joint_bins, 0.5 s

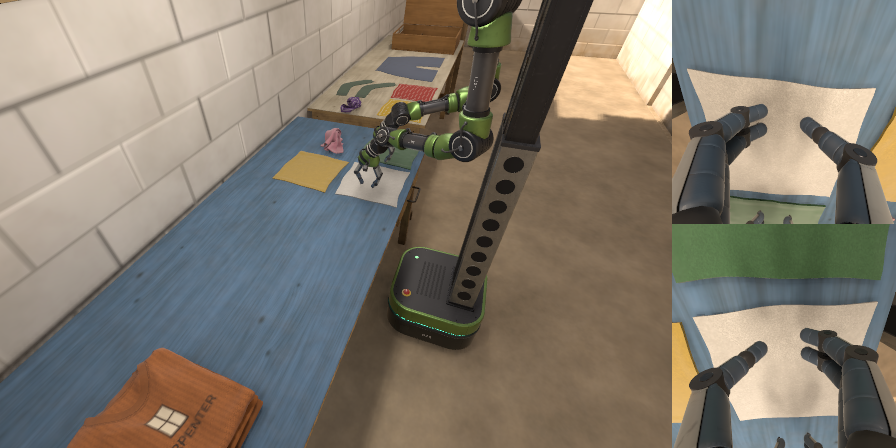R joints -22 -14 93 -20 -42 -148, 404 -119 879, 0 0 -100, -100 -1 0, 36, tips 0 -27 145, 12 26 147, -12 26 146. L joints -26 -13 92 -25 -44 -141, 402 97 877, 0 0 -100, 100 1 0, 35, tips 0 27 146, 12 -26 147, -12 -26 146. Torso joints 836. Base. Camera 63 1277 1725, 29 -69 -67, -93 -37 -2

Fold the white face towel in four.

129 135 100 119 149 139 74 128 128 128 128 128 128 128 128 128 129 134 100 118 148 141 72 128 128 128 128 128 128 128 128 128 128 128 128 128
